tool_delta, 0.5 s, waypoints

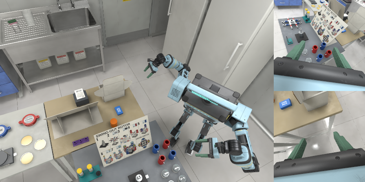R 153 1291 1252, -57 81 -17, -29 0 96, 81. L 427 1109 445, -86 49 16, 19 0 98, 81. Base. Camera 1483, 4 78 62, 100 -5 0

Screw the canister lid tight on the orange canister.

R499501500 L500500500500500500500 B547472329
